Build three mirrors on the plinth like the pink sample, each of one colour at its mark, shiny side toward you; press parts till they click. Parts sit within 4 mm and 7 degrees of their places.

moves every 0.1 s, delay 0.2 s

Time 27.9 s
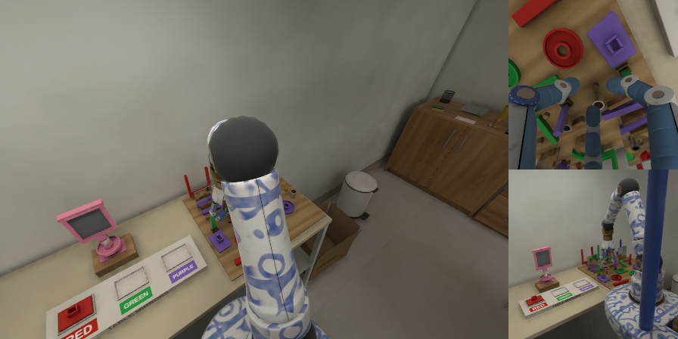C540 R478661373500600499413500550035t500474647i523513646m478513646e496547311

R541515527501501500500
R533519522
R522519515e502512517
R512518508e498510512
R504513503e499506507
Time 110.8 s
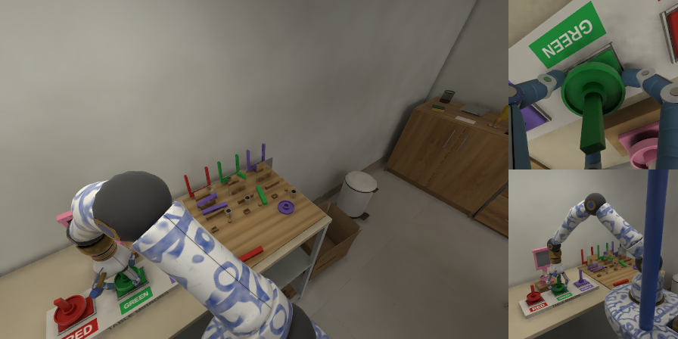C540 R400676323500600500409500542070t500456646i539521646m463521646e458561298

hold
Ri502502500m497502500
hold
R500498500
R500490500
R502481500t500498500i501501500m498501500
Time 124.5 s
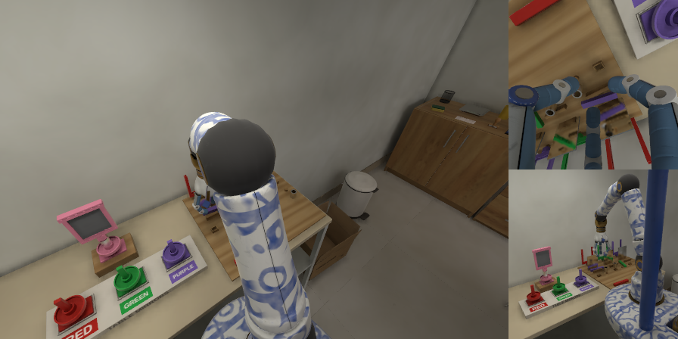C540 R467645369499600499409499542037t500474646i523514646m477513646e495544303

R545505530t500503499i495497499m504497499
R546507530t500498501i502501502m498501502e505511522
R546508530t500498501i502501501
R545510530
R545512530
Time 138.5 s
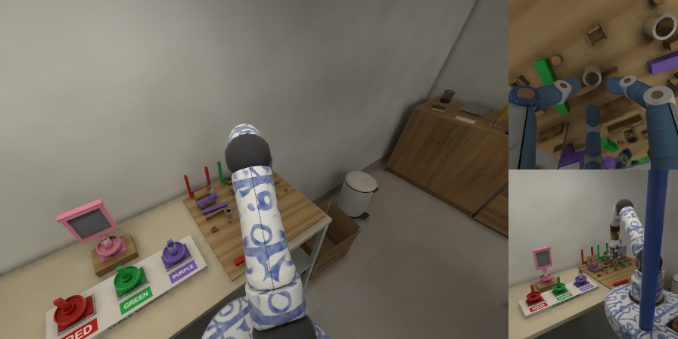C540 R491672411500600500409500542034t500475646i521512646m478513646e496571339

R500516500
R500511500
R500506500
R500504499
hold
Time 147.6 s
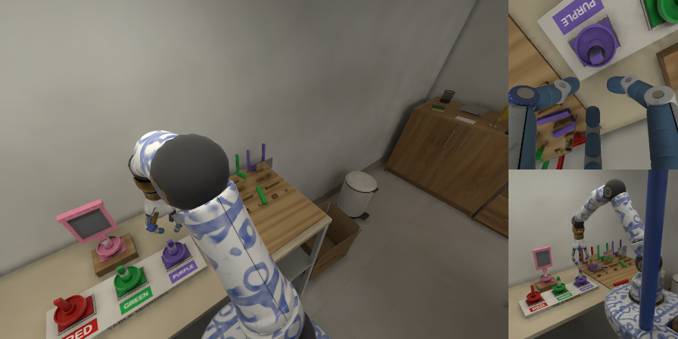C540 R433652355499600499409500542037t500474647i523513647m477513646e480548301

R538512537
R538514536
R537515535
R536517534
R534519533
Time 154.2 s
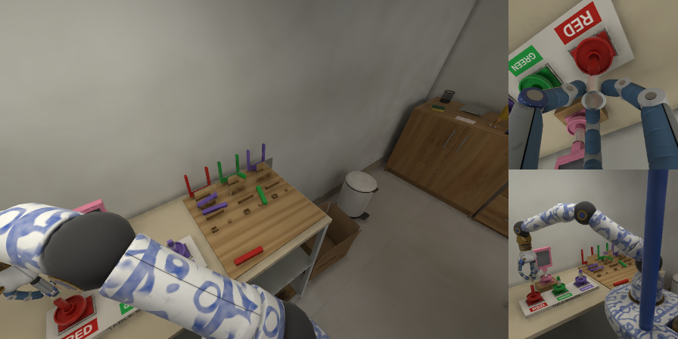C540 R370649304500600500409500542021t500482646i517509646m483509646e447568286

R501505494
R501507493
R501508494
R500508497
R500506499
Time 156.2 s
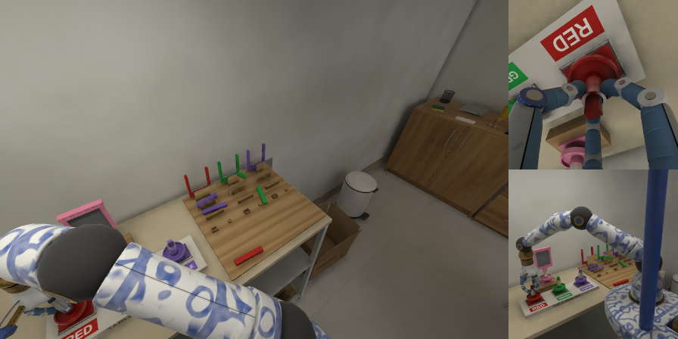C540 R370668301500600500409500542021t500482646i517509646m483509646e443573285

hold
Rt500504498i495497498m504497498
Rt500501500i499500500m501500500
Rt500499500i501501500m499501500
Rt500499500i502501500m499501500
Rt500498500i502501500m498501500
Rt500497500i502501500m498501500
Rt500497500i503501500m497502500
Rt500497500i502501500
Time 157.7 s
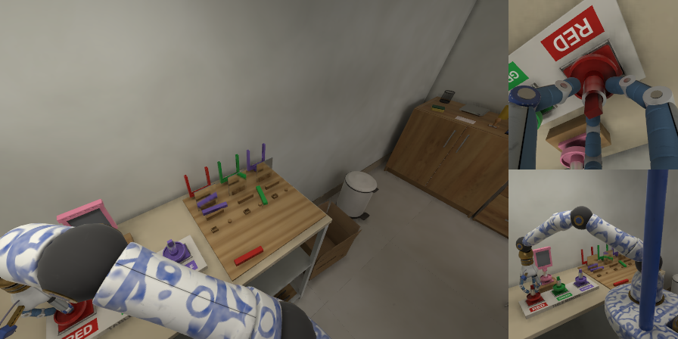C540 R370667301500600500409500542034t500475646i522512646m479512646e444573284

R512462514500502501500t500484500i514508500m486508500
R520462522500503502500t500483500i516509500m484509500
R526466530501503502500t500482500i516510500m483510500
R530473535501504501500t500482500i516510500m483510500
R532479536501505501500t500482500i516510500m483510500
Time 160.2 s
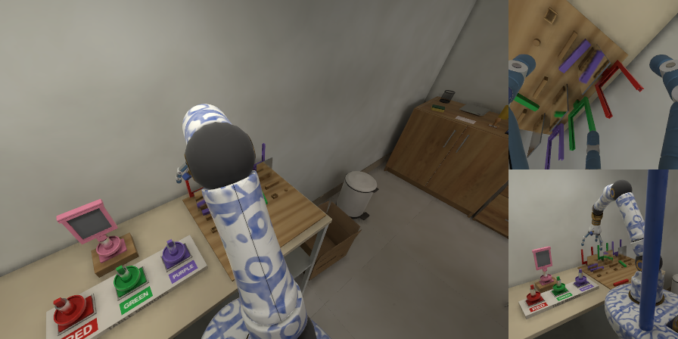C540 R453636395484597517434477571134t500424647i565537647m435537647e488549310

R527506546503504502500
R526507546503504501500
R524509546503505501500
R521510543503504502500
R516511537503503502500
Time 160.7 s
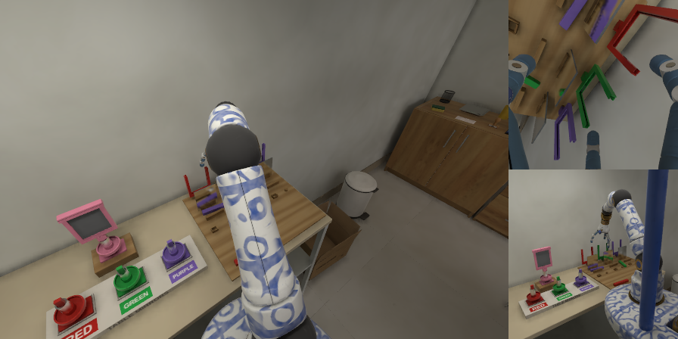C540 R468640420483596522440472575134t500424647i565537647m435537647e491559326

R512512528502503501500
R506512517
R502509509
hold
hold
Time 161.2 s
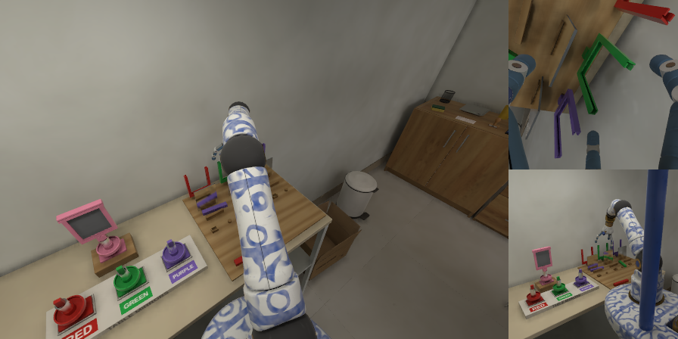C540 R475646435482595524444470577134t500424647i565537647m435537647e494572339

hold
R499507501501501501500
R499514501
R500517501
R500517500
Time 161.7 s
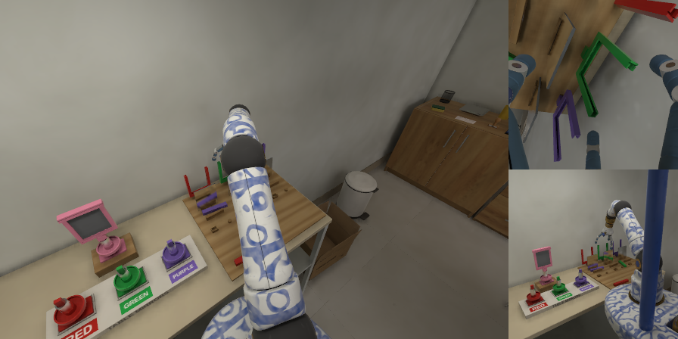C540 R474649436481595526445468578134t500424647i565537647m435537647e494573340

R500515500
R500511500
R500507500
R500505500
hold
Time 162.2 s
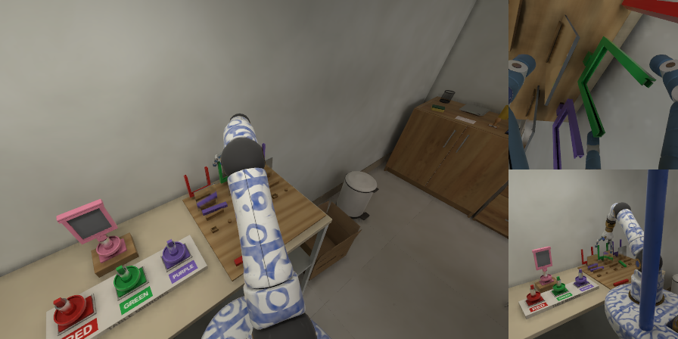C540 R474656436481595526445468578134t500424647i565537647m435537647e494575342

hold
Rt500504500i499499500m502499500
Rt500510500i494496500m507496500
Rt500507500i499499500m501499500
Rt500506501i492496502m508495502
Rt500497500i500500499m501499500
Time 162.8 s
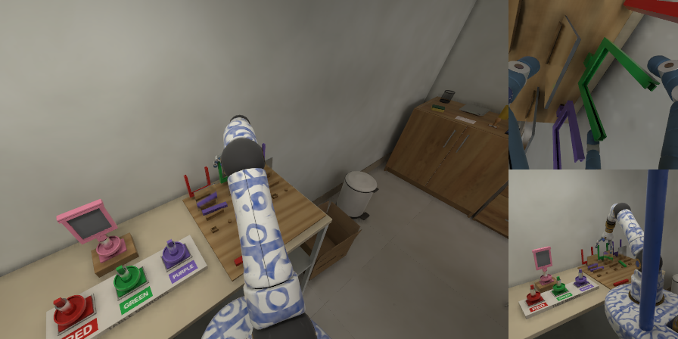C540 R474657436481595526445468577124t500431647i561535647m439535647e494575342

Rt500500499i498499499m503498499
Rt500501499i503502499m497502499
Rt500504500
Rt500502501i495498501m505498501
Rt500511501i481489501m519490501
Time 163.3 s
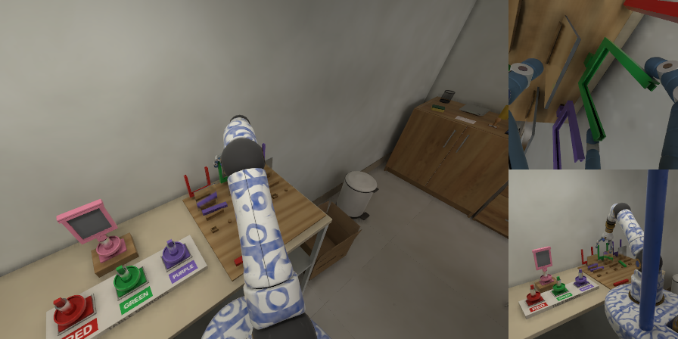C540 R474657436481595526445468577121t500433646i561535647m440534647e494575342

Rt500500499i499500500m501500500
Rt500502500i495498501m505498501
Rt500508500i483493501m518493501
Rt500520500i470484500m530484499
Rt500520499i468484499m532484498
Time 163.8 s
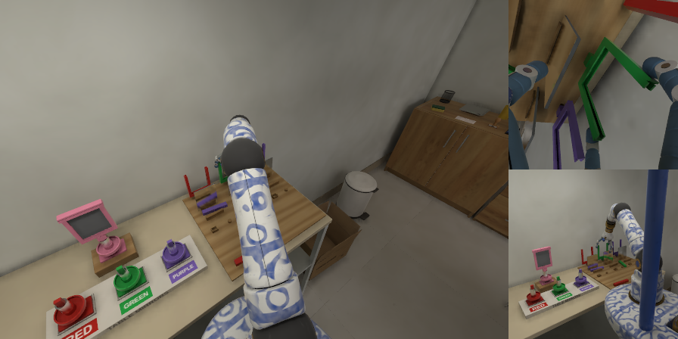C540 R474657436481595526445468577115t500438647i559533647m442532647e494575342

Rt500489499i498503499m501504499
R500500500t500481499i498507499m500508499
R500493500t500480499i497508499m501509499
R500482499t500493499i496505499m502506499
R500473498t500499500i495503500m503503500
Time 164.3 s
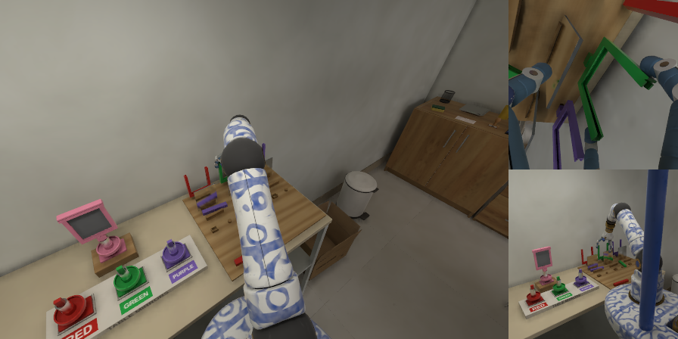C540 R474657436481595526445468578113t500438647i559531646m442531646e494575342

R500466496t500502500m504502500
R497461487i495500501m505500501
R494458477i495499500m506499501
R491461467i494498500m506498501
R489466461i494498500m507497501e494466462
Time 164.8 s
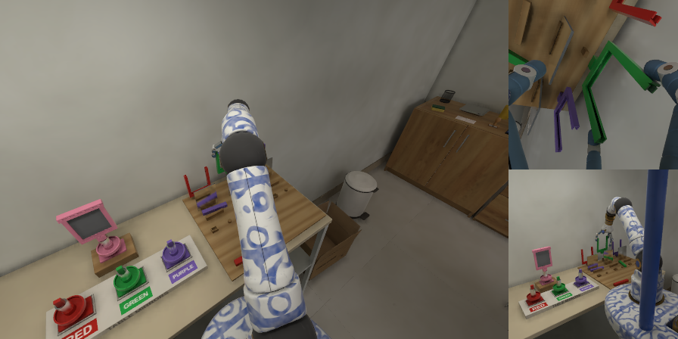C540 R473640432481595526446468577118t500436646i558535646m441536646e494569337

R486471457i493498501
R484475455i493498502m508497502
R482479453i493497502m509497502
R479482452i492497502
R477485453m509497501
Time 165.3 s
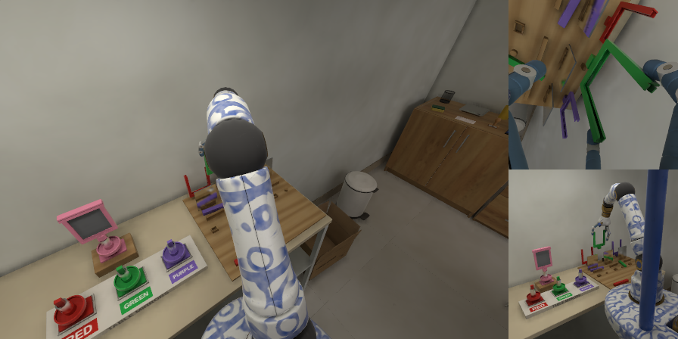C540 R466623410481594527446467577116t500436646i558534646m442534646e493551317

R475487454i491498501m509497501
R473489455m510497501
R471490455i490498501m510498501
R470492455m511498501
R469494456i489498501
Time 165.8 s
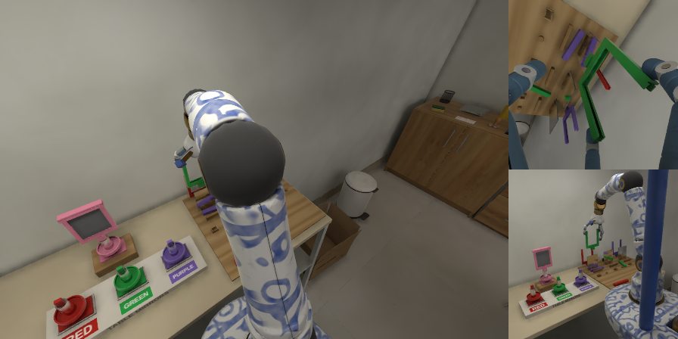C540 R453616385481595527446467577115t500436646i558533646m442532647e496541296

R468495457
R467496457i488497501m512498501
R467497458
R466499458500499500500
R466501459i487497501m513498501
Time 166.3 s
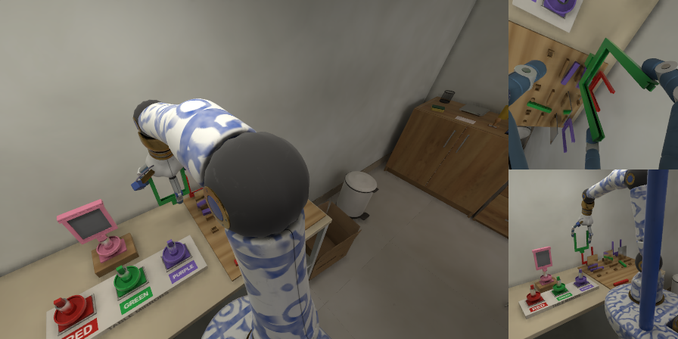C540 R436613361482595526446468578115t500436646i558532646m442532647e500538285

R467502458
R467504458m514498500
R468507458499500501500i486498501
R469511459m514499500
R471514460i485498501
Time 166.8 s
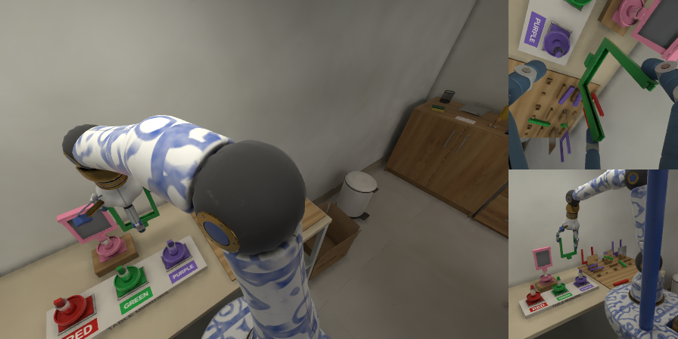C540 R416615336482595526445468577114t500436646i558532646m443532646e497538281

R477518466m515499501
R484521475i484498501
R491520485
R497516493
R499508498i483498500m516498501
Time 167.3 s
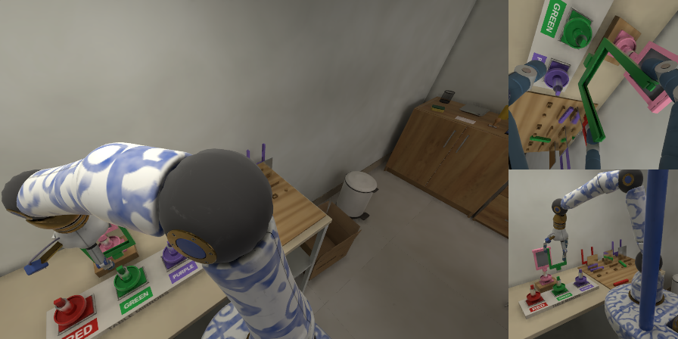C540 R406624321482595526445468577115t500436646i558532646m443532646e492539280

hold
Ri483498501
Ri483498501m517498501
R500501499i482498501
R500504495m518498501
R501506492
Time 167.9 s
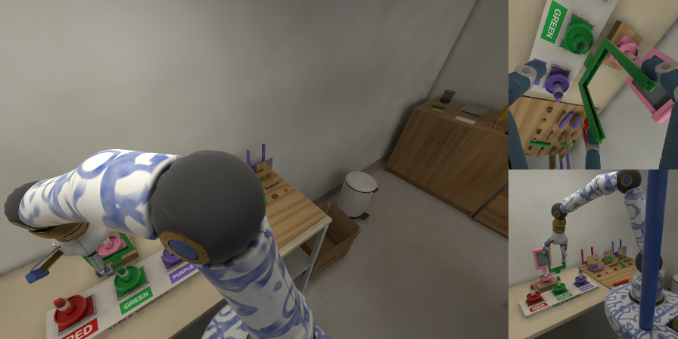C540 R405627320481595526445468577115t500436646i557532646m443532646e490540280

R501507492i481498501
R500507495
R500507498m519498501
R500505499i480498501m519497502
R500504500m520497502
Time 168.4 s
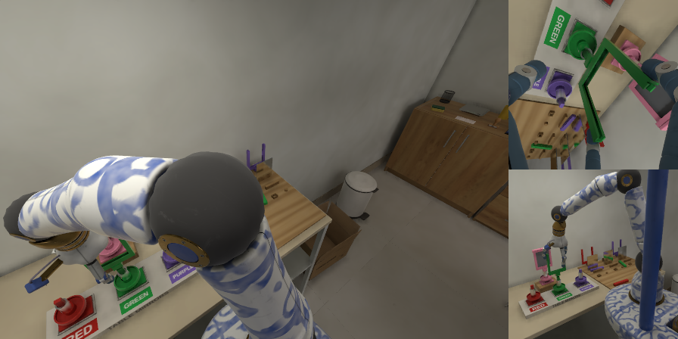C540 R405630317481595526445468577115t500436646i557532646m443533646e489540279

R500505500i480497501
R499506502499500500500i480497501m521497501
R498506503498500499500
R499507502498500499500i479497501m522497501
R500507500
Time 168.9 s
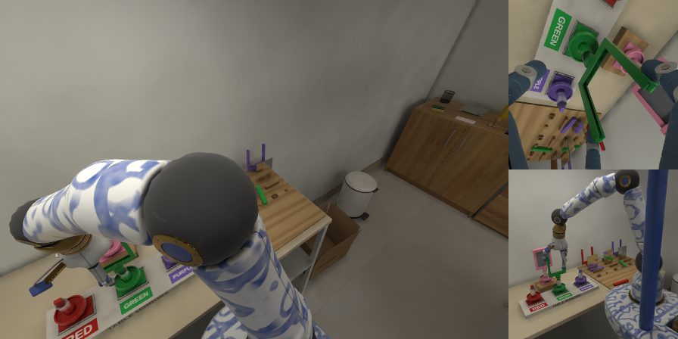C540 R405634317481595526445468578115t500436646i557533646m442533647e488540280

R500504500
R500502500i479496501m523496500
hold
Ri478496501m523495500
hold
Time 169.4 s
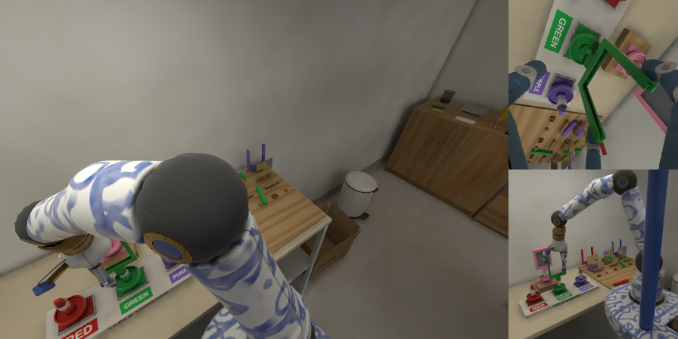C540 R405636317482595524445470578115t500436646i557533646m443533646e486541281

Rm524495500
Rt500496500i480498502m521497501
Rt500491500i486501503m515500503
Rt500490500i489503504m512502504
Rt500493500i490502504m511501504
Ri492501503m510500504
Ri493500503m508499503
Ri494500501m507499502
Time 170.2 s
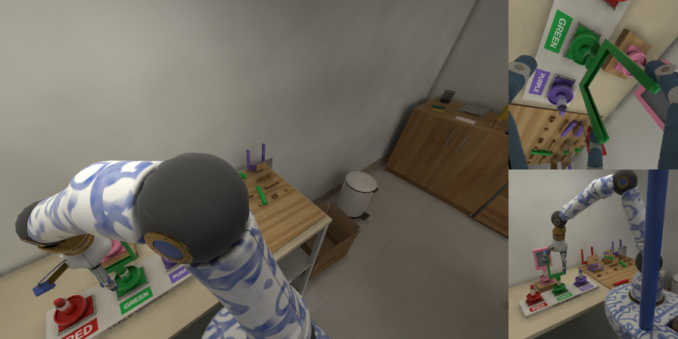C540 R405636317482595524445470578126t500425646i558538649m442538648e486541281

Ri495499501m506499501
Ri496499500m504499500
Ri497499500m503498500
Ri498499500m502498500
Ri500499499m501498500
Ri501499499m499498500
Ri502499499m498499499
Ri503499499m497499499
Ri504500499m496501499
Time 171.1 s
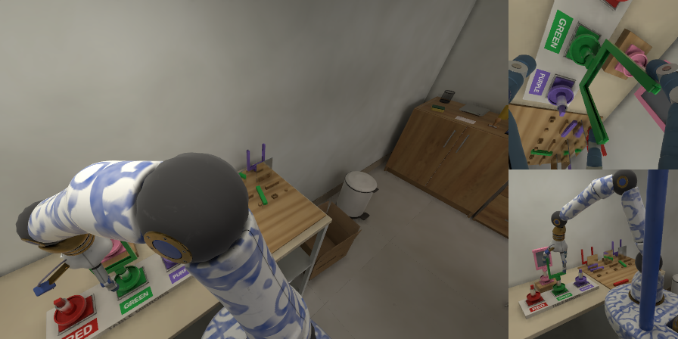C540 R405637317482595524445470578128t500425646i559538648m441537648e486541281

Ri504500499m496501499
Ri503501499m496501499
hold
hold
R500493500i501500500
R500486500
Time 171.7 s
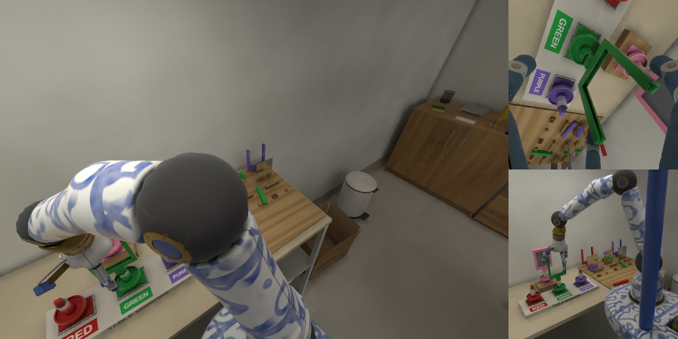C540 R405637317482595524445470578134t500425646i564538646m435537647e486541281

R501483500499500499500
R501483501498500498500t500504500i497498500m502499500
R499487502496500497500t500510500i492495500m507496500
R499492501494501495500t500512500i489494500m510495500
R499496501493500495500t500509500i489494500m510495500
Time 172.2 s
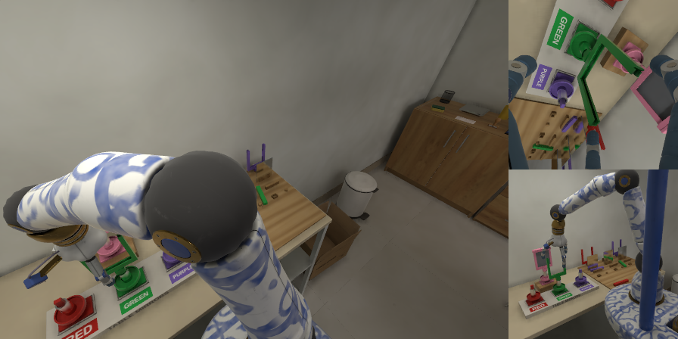C540 R405629317484596522444473579131t500427646i563537646m436536647e488540281

R499497502493500496500t500506500i489494500m510495500
R500498502494500496500t500504500i495497500m510495500
R500498502495500496500t500505500i495497500m504498500
R499498501495500496500t500506500i497498500m504498500
R499499501496500497500t500499501i495497500m504497500
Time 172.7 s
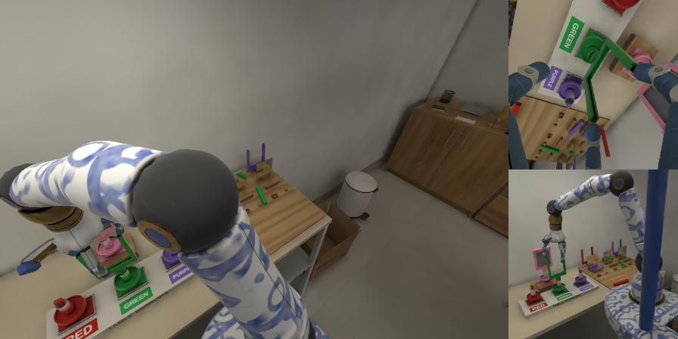C540 R405627317492599510443487581100t500440646i549529646m451529647e484542284

R499499501496500498500t500506501i485491499m515491499
R500499501496500498500t500501500i500499500m501499500
R500499501497500498500t500505500i497498500m503498500
R500500501498500498500t500501499i507504500m493504500
R500500501498500498500
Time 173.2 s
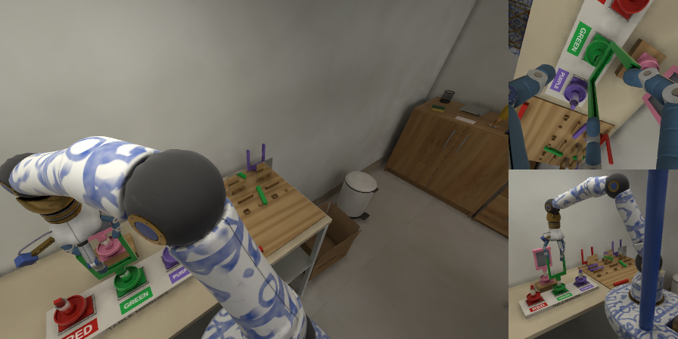C540 R404626318497600502443496582084t500445647i541523646m459524647e480544286

hold
R500501500499500499500
hold
R500502500
R500503500
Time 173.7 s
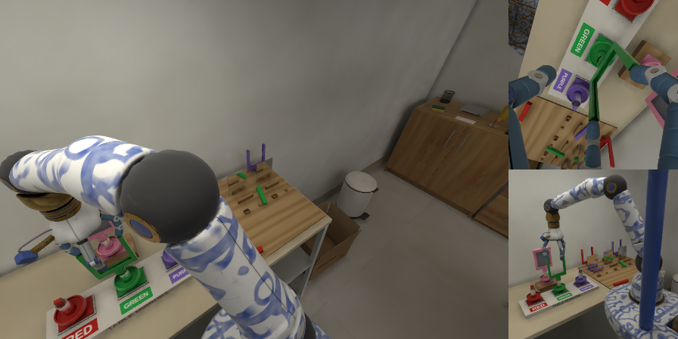C540 R404627318500600500442500582091t500447646i546526646m454527646e478545288

R500506500
R500509500
R500512500i500500501
R500514500m501500501
R500516500i501500502
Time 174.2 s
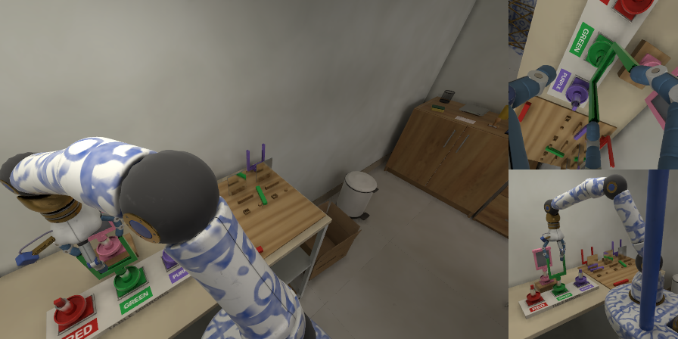C540 R404628318499600501443498582092t500447646i546527645m452527645e478545288

R500518500m502499502
hold
Rm503499503
Rm503498503
Ri502499503
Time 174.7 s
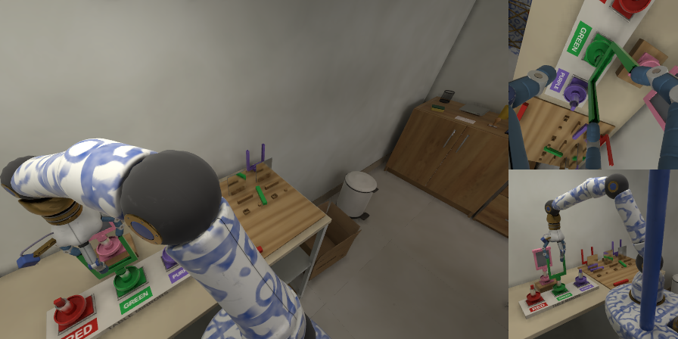C540 R403628318497600503442496582092t500447646i546528645m452528645e478544288

R499516501m503498503
R499509501m503498503
R500500500t500497500i504500502m501499503
R500493501t500492501i509504502m494503503
R501487503t500487500i516508500m487508501
R505483511499500500500t500484500i515509499m484509499
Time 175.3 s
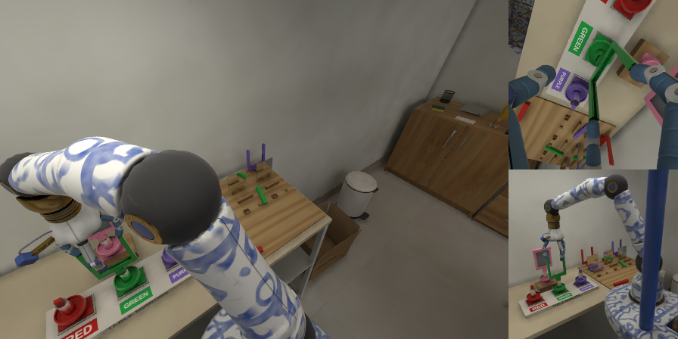C540 R404626318499600501442498582093t500445646i548527648m454527648e479544287

R509484520501500501500t500485500i511507498m486508498
R514489532502500502500m492505498
R518495542503500502500t500496500i502502499
R520500547504500502500
R520504549504500502500
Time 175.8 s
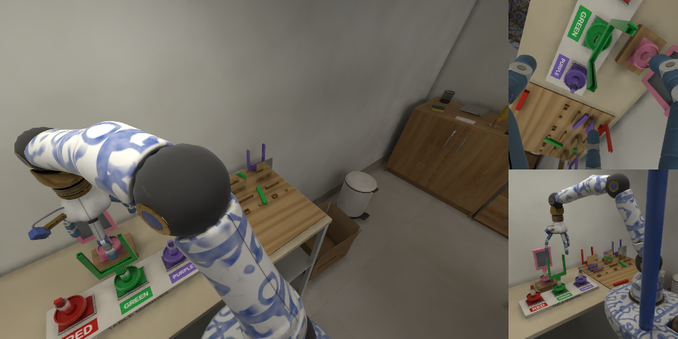C540 R409620329497600502442497582134t500425647i565537647m436537647e481544289

R520506549504500503500
R520508548504500503500
R520510548505500502500
R520511549505500502500
R520512548505500503500e498506514
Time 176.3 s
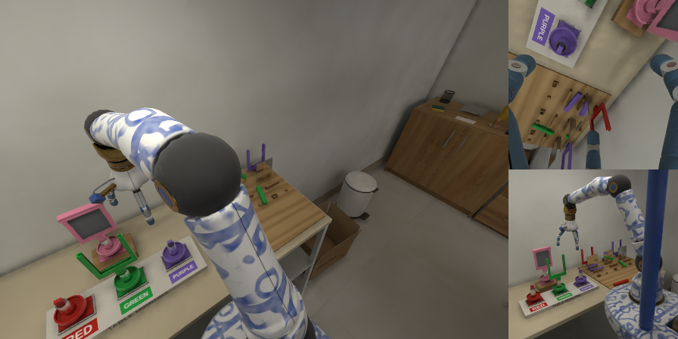C540 R419623356492599509443488581135t500425647i565537647m435538647e484544295

R520513547504500503500
R519513546504500503500
R520514547505500503500
R520516547505500503500
R519517547505500503500
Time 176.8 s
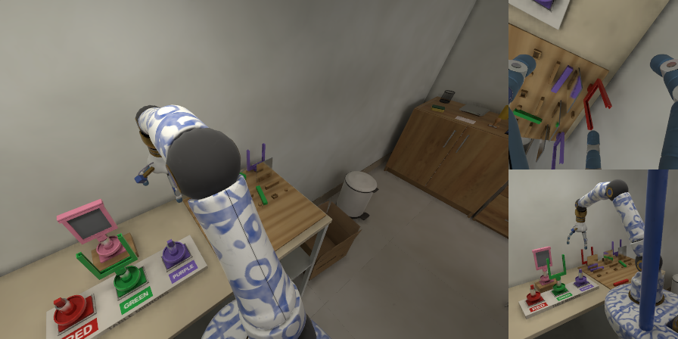C540 R430629382488598516443480580135t500425647i565537647m435538647e483548305

R519519546504501503500
R518521543504501503500
R515521536504500502500
R511521528503500502500
R507518518502500501500
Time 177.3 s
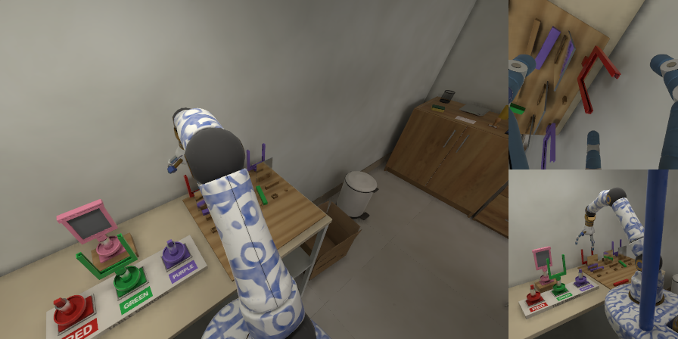C540 R440640407483596523445472578135t500425647i565537647m435538647e484556320

R503514509
R501508503
R500503500501500501500
hold
hold
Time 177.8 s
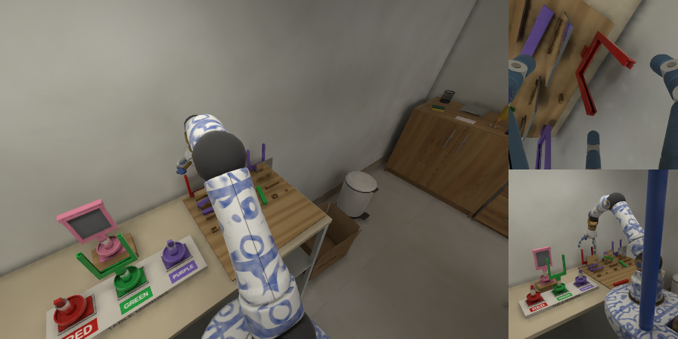C540 R443647414482595525445469578135t500425647i565537647m435538647e484562327

R500505499
R501511498
R501515499
R500517499
R500515500
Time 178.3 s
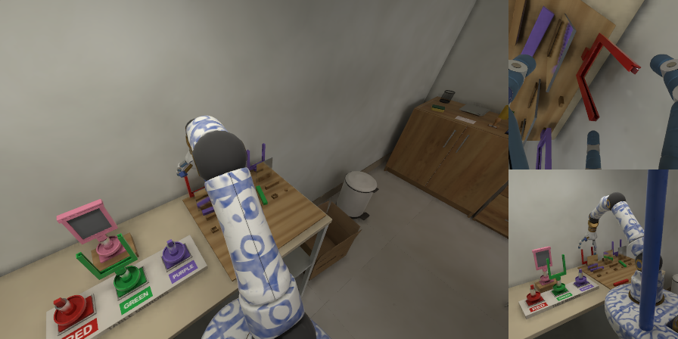C540 R443650413481595525445469578135t500425647i565537647m435538647e484562327

R500512500
R500507500
R500504500
hold
hold
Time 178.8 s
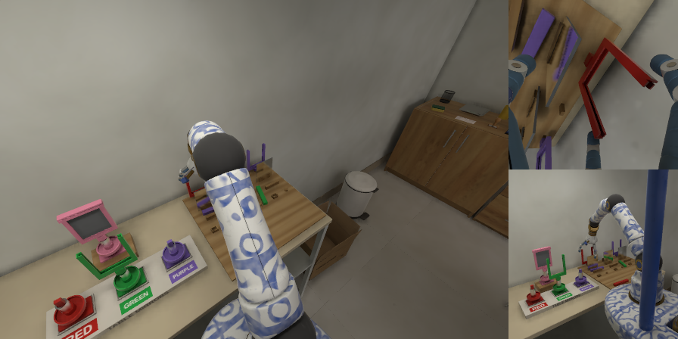C540 R443657413481595525445469578135t500425647i565537647m435538647e484564328

Rt500504500i498499500m501499500
Rt500509500i493496500m506496500
Ri496498500m504497500
Rt500505501i492496502m507496502
Rt500497500i499500500m500500499
Rt500499499i497498499m502499499
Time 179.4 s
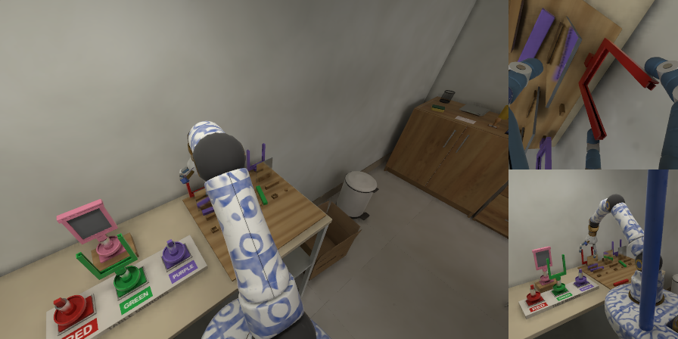C540 R443657413481595525445469578121t500433647i560534647m440535647e484564329

Rt500501499i502501499m497502499
Rt500504500
Rt500505501i493496501m508496501
Rt500513501i479489501m522488501
Rt500522500i468482499m533481499
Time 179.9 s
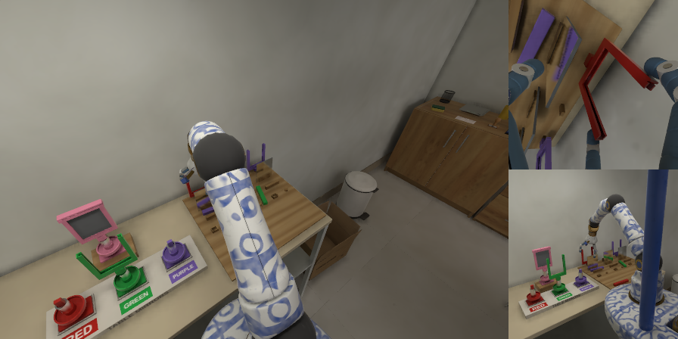C540 R443657413481595525445469578122t500434647i560534647m438536647e484564329

Rt500521500i467483498m533483498
R500501499t500513500
Rt500482499i501505499m500505499
R500501500t500477498i501507499m500506499
R500493500t500478498i500508499m501507499
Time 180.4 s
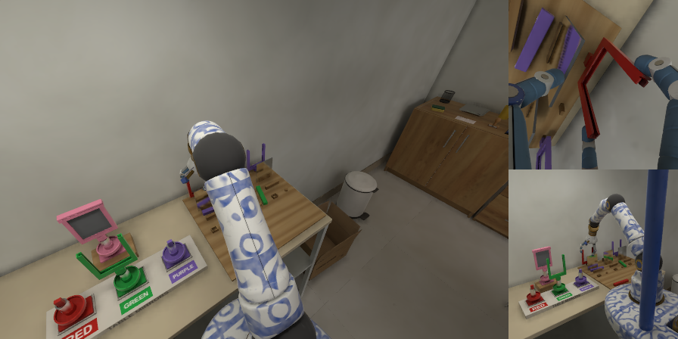C540 R443656413481595526445468577096t500455648i557524647m443525647e484564328

R500483499t500493499i498506500m503506500
R500474497t500501500i496506500m504506500
R499468494m505504500
R497463485i495503500
R495460476i495500501m506500501
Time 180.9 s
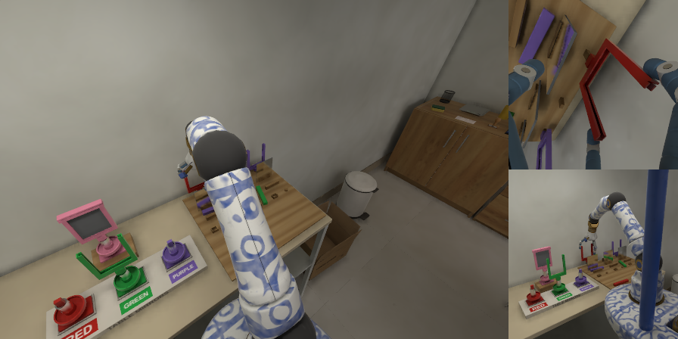C540 R443648412481595525445468577118t500434646i559535646m442535646e484561326

R492460469i494499501
R490462465500500499500i494498501m507498501
R488464463i493497501m507497501
R487466461i492496501
R485468460i492496501m508496501
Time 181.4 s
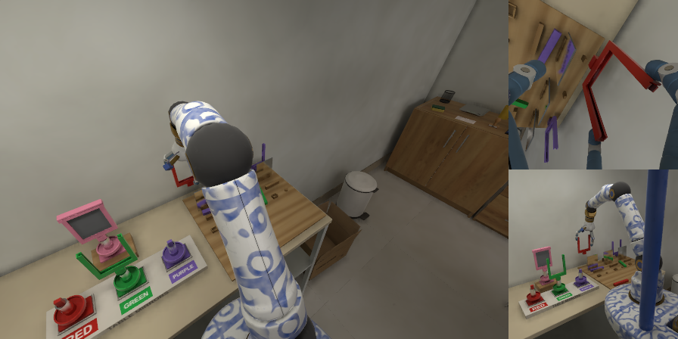C540 R439627398482595526445468577118t500435646i558536646m442536646e487550312

R484469459i491496502m508496502
R481471459i491496501m509496502
R480473459
R478474459i491497501m510497501
R476475459i490498501
